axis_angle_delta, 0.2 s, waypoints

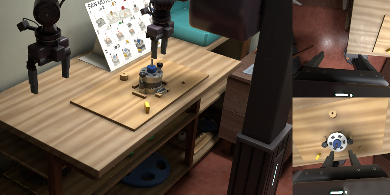R 419 -218 169, 0 0 -100, -8 -100 0, 46. L 401 369 294, 0 0 -100, 0 -100 0, 110. Base. Camera -478 1218 953, 47 -72 -50, -82 -57 6

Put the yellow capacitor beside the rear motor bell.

right position: -1.7 3.9 -2.2; rotation: 0.04 0.01 1.00 13.0
left position: 0.0 0.0 0.0; rotation: -0.96 -0.24 -0.18 0.1
base: 0.0 0.0 0.0
